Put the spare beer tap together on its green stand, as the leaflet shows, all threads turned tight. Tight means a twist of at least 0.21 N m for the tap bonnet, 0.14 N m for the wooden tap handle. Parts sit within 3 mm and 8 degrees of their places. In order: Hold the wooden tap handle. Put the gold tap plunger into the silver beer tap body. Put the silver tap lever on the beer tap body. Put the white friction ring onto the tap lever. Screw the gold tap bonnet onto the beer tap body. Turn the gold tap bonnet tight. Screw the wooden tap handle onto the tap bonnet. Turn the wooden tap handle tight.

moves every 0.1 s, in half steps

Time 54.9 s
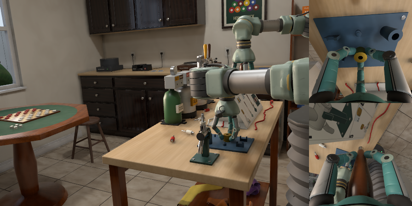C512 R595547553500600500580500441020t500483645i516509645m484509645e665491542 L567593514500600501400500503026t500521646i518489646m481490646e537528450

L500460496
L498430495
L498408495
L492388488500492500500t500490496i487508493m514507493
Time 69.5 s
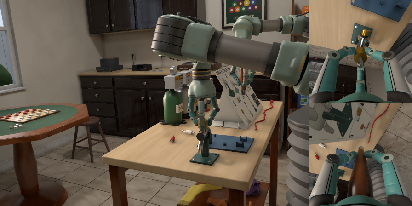C512 R595547553500600500580500441020t500483645i517509645m484509645e665491542 L537567477500600499596500529025t500520647i518490646m482490646e513495412

L499496497501650498500
L499496497500650500500
L499496497502650501500t500487494i486511493m514507493
L501496498502640501500t500492497i492507496m508504496
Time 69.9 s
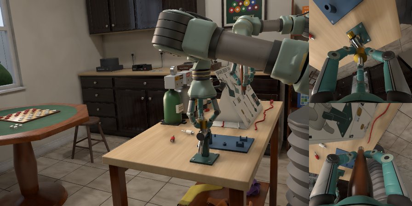C512 R595547553500600500580500441020t500483645i517509645m484509645e665491542 L537567477500600500581500441026t500521647i519490647m482490646e514493411

L501496498500616500500t500499499i498501499m501501499
L501496498500574500500t500501500i501499500m499499500
L501496498500518500500t500502500i502499500m498499500
L501498498500462500500t500503500i503499500m497498500
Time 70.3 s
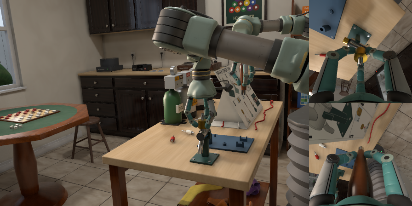C512 R595547553500600500580500441020t500483645i517509645m484509645e665491542 L537566477500600500553500415030t500523647i520489647m480489646e514492412

L502498496500414500500t500506500i505497500m495497500
L502498496500384500500t500505499m496497500
L502498496500368500500
L502498496500362500500
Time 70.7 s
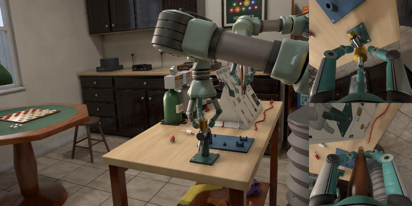C512 R595547553500600500580500441020t500483645i517509645m484509645e665491542 L537566477500600500592500461041t500529646i525486647m476486646e514493411

L499498497500360500500
L501498498500358500500
L499498497500358500500
Rt501508496i484492491m511496495 L502498496500360500500
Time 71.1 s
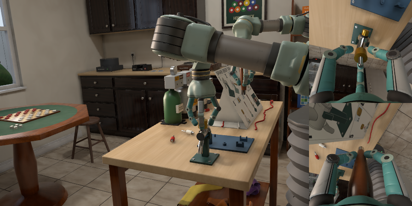C512 R595547553500600500580500441020t500483645i517509645m484509645e665491542 L537566477500600500593500538041t500529646i525486647m476486646e513495411

Rt501508496 L502498496500360500500
Rt501508496 L502498496500360500500e494528504
Rt501507496i484491491m511497495 L501498498500360500500
Rt501507497 L501498498500360500500
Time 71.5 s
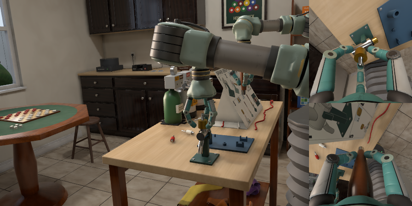C512 R595547553500600500580500441020t500483645i516509645m484509645e665491542 L537567477501600500540500592041t500529646i525486647m476486646e512499411

Rt501507497 L501498498499360502500
Rt501508497 L501496498499360502500
L502498496500360500500
L502498496500360500500
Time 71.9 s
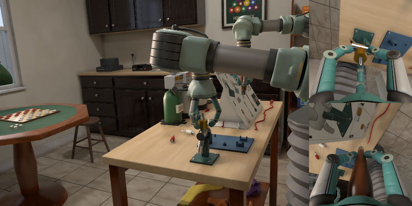C512 R595547553500600500580500441020t500483645i516509645m484509645e665491542 L537566477500600500464500593041t500529646i525486647m476486646e511502411

Rt501508496 L502498496500360500500
Rt501508496 L501498498500360500500
Rt501508496 L501496498500358500500
Rt501507496i485491491 L501498498500358500500
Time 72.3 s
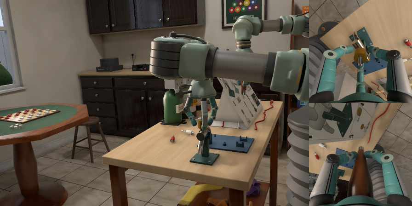C512 R595547553500600500580500441020t500483645i516509645m484509645e665491542 L537566477501600500409500541041t500529646i525486647m476486646e511506411

Rt501507496 L502498496500360500500
Rt501508496i484491491 L502498496499360502500
Rt501508497 L502498496499360502500
L501498498500360500500
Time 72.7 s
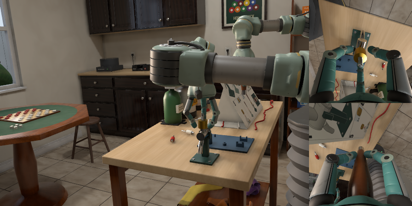C512 R595547553500600500580500441020t500482645i516509645m485509645e665491542 L537567477500600500406500465041t500529646i525486647m476486646e510510411

L501498498500360500500
L501498498500360500500
L501498498500360500500
L502498496500368500500t500494500i493504499m505503500
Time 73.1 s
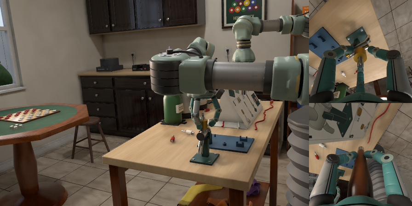C512 R595547553500600500580500441020t500483645i516509645m485509645e665491542 L537567477500600500458500409041t500529646i525486647m476486646e510515412

L502498496500390500500t500489500i490505499m509505500
L502498496500420500500t500496500i498501499m502501500
L501496498500454500500t500497499i494503498m506503498
Lt500495497i488506495m509506495
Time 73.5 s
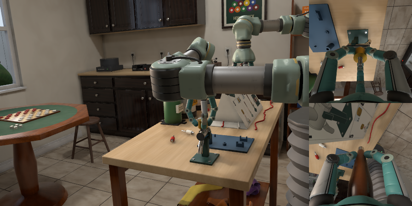C512 R595547553500600500580500441020t500483645i516509645m485509645e665491542 L537567477500600500500500400029t500523646i520489646m481488646e510519413

Lt500493497i487507495m510507495
Lt500492497i487507495m510507495
Li488506495m510505496
L502496496502502501500
L502496496502520501500
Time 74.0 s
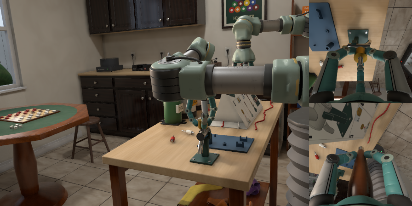C512 R595547553500600500580500441020t500483645i516509645m485509645e665491542 L537567477500600500501500400027t500522646i519490646m482489646e510519413

L502498496500544500500
L501498498500578500500
L499498497500606500500
L499496497500626500500
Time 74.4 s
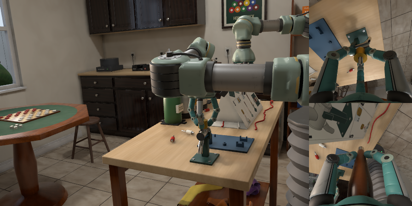C512 R595547553500600500580500441020t500483645i516509645m485509645e665491542 L537567477500600500460500409027t500521646i519489646m482490646e510517412

L499498497500636500500
L501498498500640500500
L501498498502640501500
L499496497502640501500t500493497
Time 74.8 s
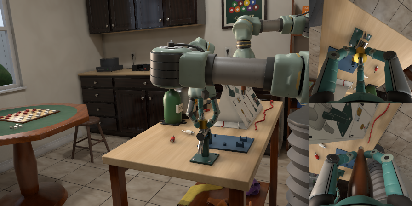C512 R595547553500600500580500441020t500483645i516509645m485509645e665491542 L537567477500600500411500454027t500521646i518489646m482490646e510511412

L499498497500640500500i489507494
L499498497500642500500
L501498498500642500500i489509494m512506495
L501496498500642500500t500492497i487509494m513506494
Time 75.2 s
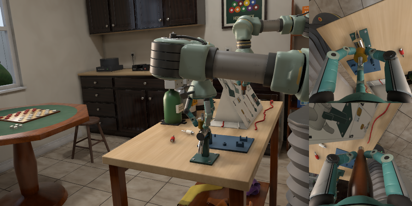C512 R595547553500600500580500441020t500483645i516509645m485509645e665491542 L537567477500600500408500539027t500521646i519490646m482489646e510507411

L501498498500640500500t500490496i485510492m515507493
L499496497500640500500t500491497i486509493m514507494
L499498497500640500500t500493497i489508494m511506495
L499496497500640500500t500492497i487509493m513507494
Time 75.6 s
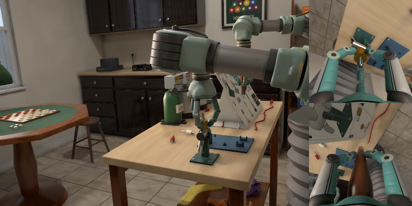C512 R595547553500600500580500441020t500483645i516509645m485509645e665491542 L537567477500600500461500592027t500521646i518490646m481489646e511503411

L501498498500640500500t500491496i486510492m515507492
L501498498501640498500t500490496i485510492m516508492
L501498498501642498500
L499496497501642498500
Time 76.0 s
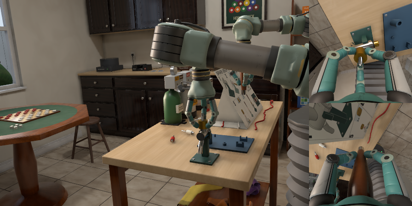C512 R595547553500600500580500441020t500483645i516509645m485509645e665491542 L537567477501600499537500593026t500521646i518490646m482490646e512499411

L499496497502642501500
L501498498502640501500t500491496i487509493m514506494
L501498498502640501500t500489495i485510492m516507492
L501498498500640500500
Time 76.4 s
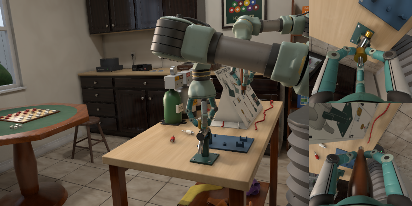C512 R595547553500600500580500441020t500483645i516509645m485509645e665491542 L537567477500600500592500540026t500521646i518490646m482490646e513496411

L501498498500640500500t500491496i487509493m514506493
L501496498500640500500t500489495i485509492m515507492
L501496498500642500500t500493497i489507494m511505495
L501498498500642500500i490506495m510504496
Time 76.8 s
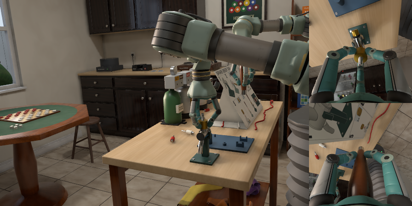C512 R595547553500600500580500441020t500483645i516509645m485509645e665491542 L537567477500600500593500464026t500522646i519491646m482490646e514494411

L502498496500640500500t500494498i491506496m509503497
L502498496500622500500t500497499i496502499m504501499
L502496496500596500500t500501500i500499500m500500499
L502498496500542500500t500502500i501499500m498499500
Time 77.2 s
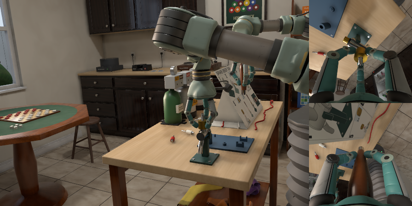C512 R595547553500600500580500441020t500483645i516509645m485509645e665491542 L537567477500600500557500418028t500523646i519490647m481489646e514492412

L501498498500490500500t500503500i502499500m498499500
L501498498500434500500t500504500i503499500m497498500
L501498498500398500500t500503500
L502498496500374500500i503498500m497498500
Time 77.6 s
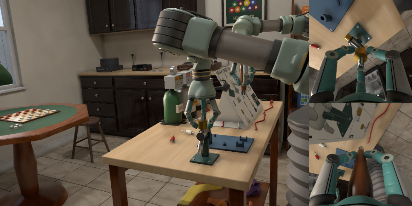C512 R595547553500600500580500441020t500483645i516509645m485509645e665491542 L537567477500600500577500437036t500527646i522488647m478488646e514492412

L502498496500366500500t500501500
L500498496500364500500t500501500i502498500
L500498496500364500500m499499500
L501498498500362500500
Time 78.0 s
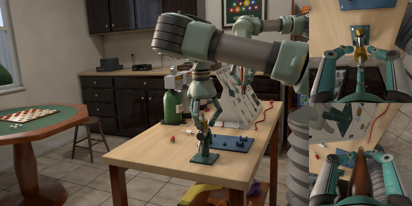C512 R595547553500600500580500441020t500483645i516509645m485509645e665491542 L537567477500600500600500507040t500528646i524486647m476487646e514494411

L501498498500362500500
L501496498500362500500
L501496498500362500500
L502498496500362500500
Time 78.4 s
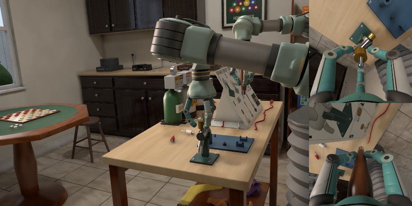C512 R595547553500600500580500441020t500483645i516509645m485509645e665491542 L537567477501600499567500574040t500528646i524486647m476486646e513497411

L501498498499362502500
L502498496499362502500e494528504
L502498496499362502500
Rt501508497i485491492 L502498496500362500500
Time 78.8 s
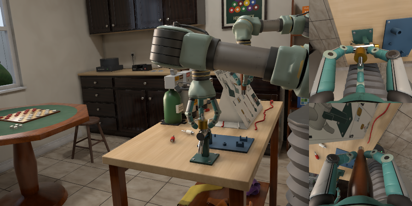C512 R595547553500600500580500441020t500483645i516509645m485509645e665491542 L537567477500600500497500600040t500528646i524486647m476486646e512501411

Rt501508497 L501498498502364501500
Rt501508496 L501498498502364501500
L502498496500364500500
L501498498500362500500
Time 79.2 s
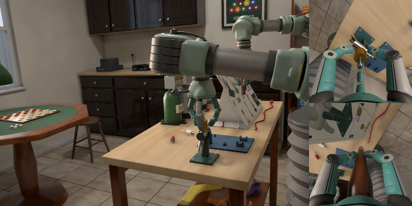C512 R595547553500600500580500441020t500483645i517509645m485509645e665491542 L537567477500600500429500571040t500528646i524486647m476486646e511504411

L501498498500362500500
L501498498500362500500
L501496498500364500500t500498501i498501500m501501501
L502498496500380500500t500490500i491505500m509505500
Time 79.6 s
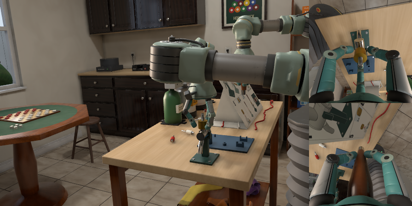C512 R595547553500600500580500441020t500483645i517509645m485509645e665491542 L537567477500600500400500503039t500527647i524486647m476486647e510509411

L502498496500404500500t500498499i496502498m503502499
L502498496500438500500t500498500i498501500m502501500
Lt500499500i499500500m501500500
Lt500493499i493504498m507504498
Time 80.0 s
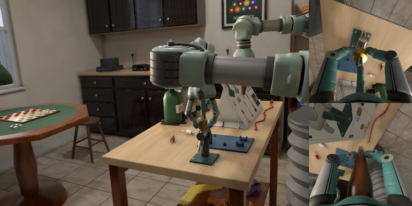C512 R595547553500600500580500441020t500483645i517509645m485509645e665491542 L537567477500600500405500468030t500523647i520488647m480488647e510511411

Lt500489496i486508494m514508494
Lt500488495i485508493m515509493
Rt501508497i484491491 Li486508493
Rt501508497 L501498498500510500500t500486493i482510490m518511490
Rt501508496 L501496498500530500500t500481491i477513486m523514486
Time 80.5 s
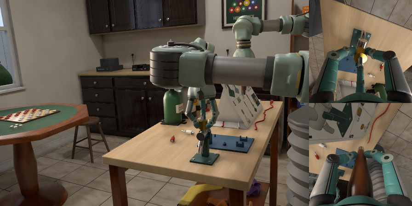C512 R595547553500600500580500441020t500483645i517509645m485509645e665491542 L537567477500600500405500470026t500520646i518489646m482489646e510511411

L501496498500560500500i476513485m523514485
L501496498500594500500i477514486
L501496498500620500500t500482491
L501496498500634500500m525513485
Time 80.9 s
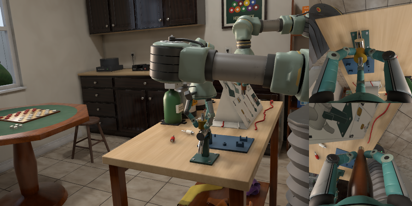C512 R595547553500600500580500441020t500483645i517509645m485509645e665491542 L537567477500600500402500520025t500520646i517489646m481490646e510508411

L501496498502640501500t500481490i477515485
L501496498502642501500i476516484m526514484
L501496498500644500500t500480490
L501496498500644500500
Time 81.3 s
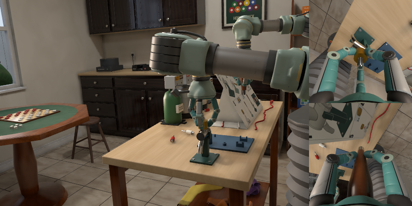C512 R595547553500600500580500441020t500483645i517509645m485509645e665491542 L537567477500600500437500577025t500520646i517489646m482490646e511504411

L501496498500642500500m527514483
L502496496500642500500t500479489i475516483
L502496496500636500500i474517483m528515482
L502496496500622500500
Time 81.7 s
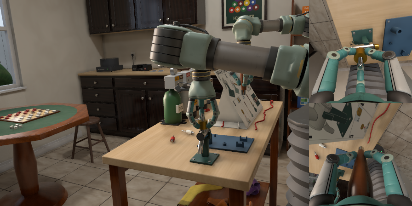C512 R595547553500600500580500441020t500483645i517509645m485509645e665491542 L537567477500600500510500599025t500520646i517489646m482490646e512500411

L502496496500600500500
Rt501508497 L502496496500576500500
Rt501508497 L502496496500560500500
Rt501508497 L500496496500550500500
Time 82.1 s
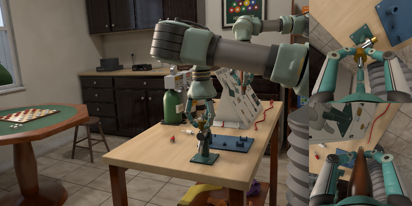C512 R595547553500600500580500441020t500483645i517509645m485509645e665491542 L537567477500600500559500581025t500520646i517489646m482490646e512498411

Rt501508496m510498496 L500496496500546500500
L500496496500544500500
L500496496500542500500
L500496496500542500500
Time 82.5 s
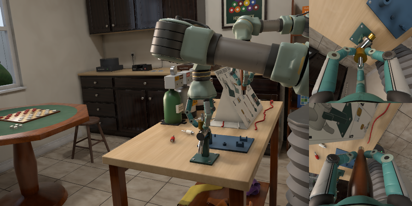C512 R595547553500600500580500441020t500483645i517509645m485509645e665491542 L537567477500600500577500564025t500520646i517490646m482490646e513497411

L500496496500544500500
L500496496500544500500
L500496496500544500500
L500496496500542500500
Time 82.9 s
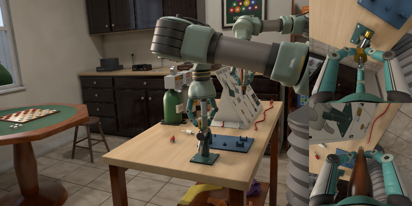C512 R595547553500600500580500441020t500483645i517509645m485509645e665491542 L537567477500600500590500543025t500520646i517489646m481490646e513496411

L500496496500544500500i475517483m529513482
L500496496500544500500
L500496496500544500500
L500496496500544500500
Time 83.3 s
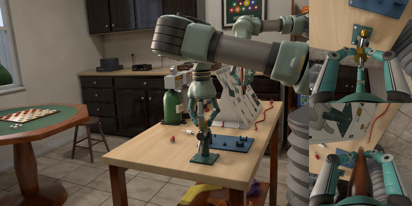C512 R595547553500600500580500441020t500483645i517509645m485509645e665491542 L537567477500600500598500520025t500520646i517489646m481490646e513495411

L500496496500544500500
L500496496500544500500i476519483
L500496496500540500500
L500496496500532500500
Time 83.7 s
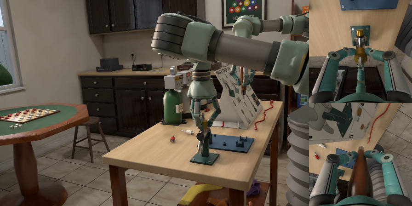C512 R595547553500600500580500441020t500483645i517509645m485509645e665491542 L537567477500600500600500497025t500520646i516489646m481491646e513495412

L500496496500524500500
L500496496500518500500i477520483m530511482
L500496496500516500500
L500496496500516500500m531510482
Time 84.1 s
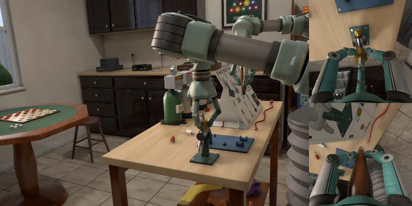C512 R595547553500600500580500441020t500483645i517509645m485509645e665491542 L537567477500600500599500487025t500520646i516489646m481492646e514494412

L500496496500516500500
L500496496500516500500
L500496496500516500500i478521483m532509482
L500496496500516500500
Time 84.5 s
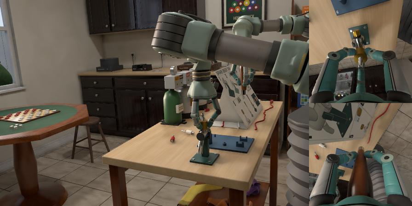C512 R595547553500600500580500441020t500483645i517509645m485509645e665491542 L537567477500600499598500480025t500520646i516488646m481492646e514494412

L500496496500516500500
L500496496500516500500t499478488i479522482m532508481
L500496496502516501500
L500498496500498500500
